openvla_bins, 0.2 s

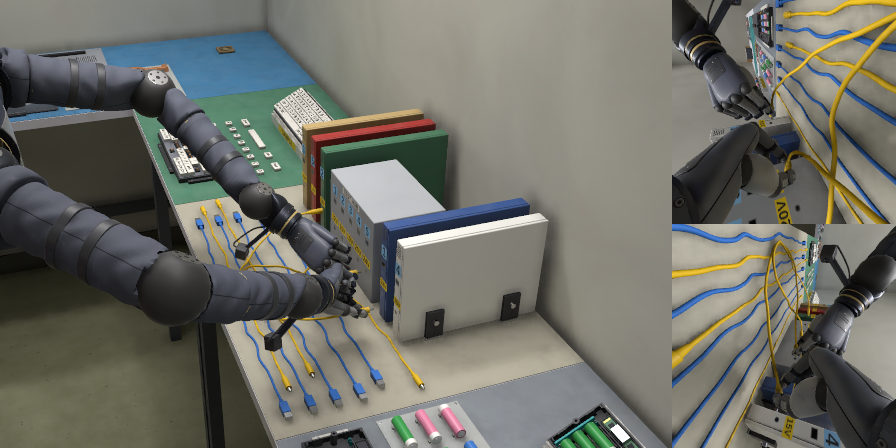R 40 155 1557, 73 40 55, -35 -47 81, 0, tips 14 36 125, 16 57 127, 7 44 68, -10 42 60, -21 41 55. L 22 95 1661, 73 40 55, -35 -48 81, 0, tips 16 -35 124, 16 -57 126, 7 -44 65, -10 -42 58, -22 -41 53. Base. Camera 983, 1 -86 -50

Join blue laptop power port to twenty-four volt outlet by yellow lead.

128 128 128 128 128 128 0 128 128 128 128 128 128 128 128 128 128 128 128 128 128 128 128 128 128 128 128 128 1 128 128 128 128 128 128 128 128 128 128 128 129 128 128 129 128 128 128
